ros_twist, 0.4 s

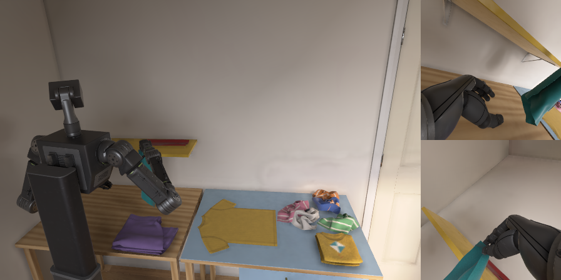R 456 -62 1250, 58 58 -58, 41 41 82, 0, tips 12 30 106, 18 41 105, 2 41 107, -11 39 103, -23 40 92. L 399 174 1000, 12 -92 -38, -99 -16 7, 36, tips 13 -15 105, 18 -63 106, 3 -64 105, -10 -64 102, -23 -66 92. Base. Camera -928 -1002 1906, 87 33 -36, 33 -94 -5

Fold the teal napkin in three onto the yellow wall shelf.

right_twist: {linear: {x: 0.000, y: 0.000, z: 0.000}, angular: {x: 0.00, y: 0.00, z: 0.00}}
right_gripper: {position: 0.000}
right_thumb: {thumb_x: 0.000, thumb_y: 0.000, thumb_z: 0.000}
right_index: {index_x: 0.000, index_y: 0.000, index_z: 0.000}
right_middle: {middle_x: 0.000, middle_y: 0.000, middle_z: 0.000}
right_ring: {ring_x: 0.000, ring_y: 0.000, ring_z: 0.000}
right_little: {little_x: 0.000, little_y: 0.000, little_z: 0.000}
left_twist: {linear: {x: 0.000, y: 0.000, z: 0.000}, angular: {x: 0.00, y: 0.00, z: 0.00}}
left_gripper: {position: 0.036}
left_thumb: {thumb_x: 0.000, thumb_y: 0.000, thumb_z: 0.000}
left_index: {index_x: 0.000, index_y: 0.000, index_z: 0.000}
left_middle: {middle_x: 0.000, middle_y: 0.000, middle_z: 0.000}
left_ring: {ring_x: 0.000, ring_y: 0.000, ring_z: 0.000}
left_little: {little_x: 0.000, little_y: 0.000, little_z: 0.000}
cmd_vel: {linear: {x: 0.000, y: 0.000}, angular: {z: 0.000}}
